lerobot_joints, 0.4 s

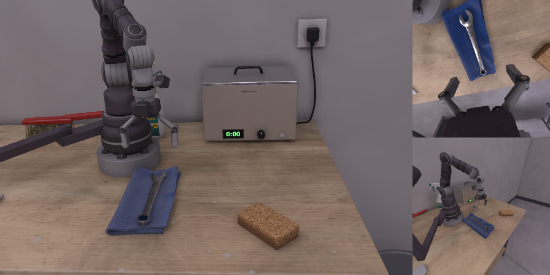R joints 33 16 21 112 10 53 25, 227 -66 146, 0 0 -100, 71 71 0, 91. Camera 871 -451 497, -70 58 -41, 66 75 -5
{"j1.pos": 32.6, "j2.pos": 15.8, "j3.pos": 21.2, "j4.pos": 111.9, "j5.pos": 9.7, "j6.pos": 53.0, "j7.pos": 25.1, "grip.pos": 99}

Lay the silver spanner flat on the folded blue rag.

{"done": true}
